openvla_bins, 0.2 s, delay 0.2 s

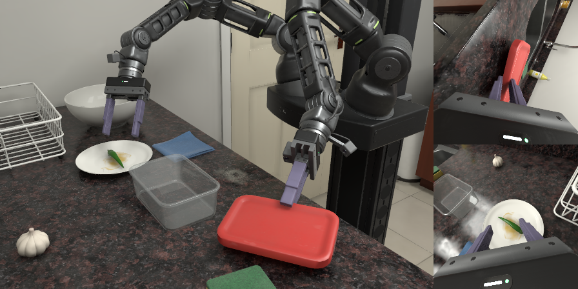R -253 -36 1067, -10 97 -24, -98 -6 19, 70. L 142 117 803, -40 78 -48, -21 -58 -78, 19. Camera 492, -2 -91 -42

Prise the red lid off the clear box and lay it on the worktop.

127 129 128 128 128 128 162 129 129 128 128 129 128 79
